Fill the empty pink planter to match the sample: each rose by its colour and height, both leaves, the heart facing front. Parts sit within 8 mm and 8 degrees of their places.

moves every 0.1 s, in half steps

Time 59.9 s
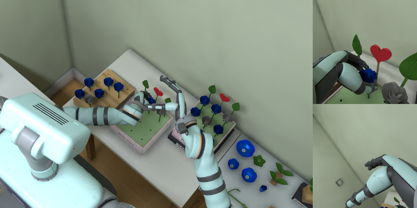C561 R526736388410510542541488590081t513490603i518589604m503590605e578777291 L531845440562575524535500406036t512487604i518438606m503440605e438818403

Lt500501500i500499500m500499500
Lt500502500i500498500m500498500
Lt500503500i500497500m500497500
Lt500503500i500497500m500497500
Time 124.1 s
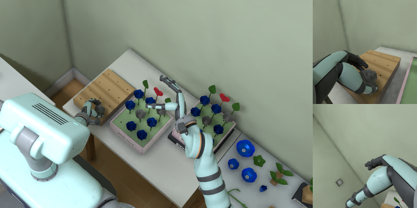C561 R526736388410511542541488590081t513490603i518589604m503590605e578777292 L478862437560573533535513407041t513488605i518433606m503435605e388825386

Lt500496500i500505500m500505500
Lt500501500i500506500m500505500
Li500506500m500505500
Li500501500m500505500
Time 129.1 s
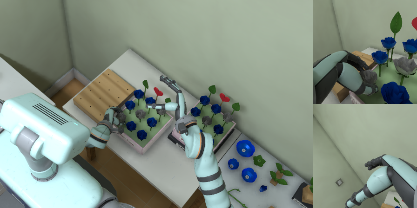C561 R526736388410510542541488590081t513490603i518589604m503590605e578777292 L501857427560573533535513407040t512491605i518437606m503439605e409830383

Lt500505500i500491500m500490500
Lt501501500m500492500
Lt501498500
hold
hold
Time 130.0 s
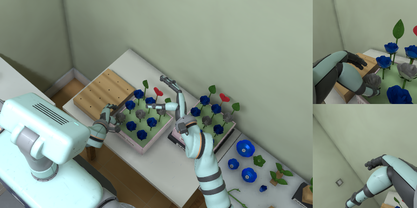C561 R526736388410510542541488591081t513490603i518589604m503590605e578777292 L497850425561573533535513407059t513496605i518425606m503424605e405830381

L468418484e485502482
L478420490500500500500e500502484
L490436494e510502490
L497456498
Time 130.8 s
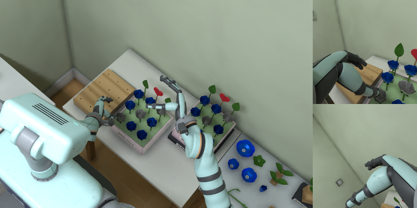C561 R526736388410510542541488590081t513490603i518589604m503590605e578777292 L492832422560573532535512407059t513496605i518425606m503424605e405830377

hold
hold
hold
hold
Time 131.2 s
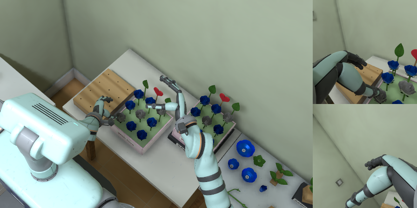C561 R526736388410510542541488590081t513490603i518589604m503590605e578777292 L492832422560573532535512407059t513496605i518425606m503424605e405830377

hold
hold
hold
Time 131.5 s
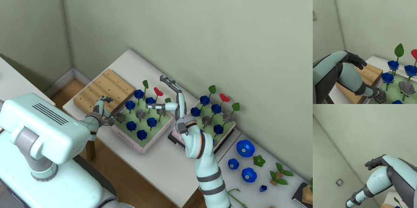C561 R526736388410510542541488590081t513490603i518589604m503590605e578777292 L492831422560573533535512407059t513496605i518425606m503424605e405830377

L497498498
done
